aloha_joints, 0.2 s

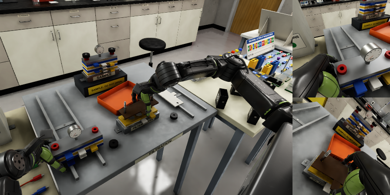R joints 102 26 -87 102 65 -92 83, 520 -61 84, 0 0 -100, 99 -16 0, 50, tips 16 2 125, 15 90 126, 6 45 63, -10 41 56, -22 42 51. L joints 69 58 -58 84 95 -59 20, 576 267 23, -8 -50 -86, -99 15 0, 70, tips 15 12 123, 15 -104 124, 7 -43 74, -10 -40 66, -22 -39 59. Torso joints 247. Camera 127 369 564, 52 -61 -59, -72 -69 7
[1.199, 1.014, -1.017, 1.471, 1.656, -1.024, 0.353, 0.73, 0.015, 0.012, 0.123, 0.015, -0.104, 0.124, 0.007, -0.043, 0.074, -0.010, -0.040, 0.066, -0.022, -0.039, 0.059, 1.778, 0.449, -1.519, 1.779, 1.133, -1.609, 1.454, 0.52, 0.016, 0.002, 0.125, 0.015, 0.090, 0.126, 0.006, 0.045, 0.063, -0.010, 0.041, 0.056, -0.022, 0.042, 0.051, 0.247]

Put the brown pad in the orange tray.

[1.198, 1.014, -1.017, 1.471, 1.656, -1.023, 0.352, 0.73, 0.015, 0.013, 0.123, 0.015, -0.104, 0.124, 0.007, -0.043, 0.075, -0.010, -0.040, 0.066, -0.021, -0.039, 0.059, 1.838, 0.442, -1.496, 1.744, 1.193, -1.635, 1.417, 0.36, 0.015, 0.016, 0.125, 0.016, 0.078, 0.126, 0.006, 0.045, 0.063, -0.010, 0.043, 0.055, -0.021, 0.041, 0.052, 0.248]
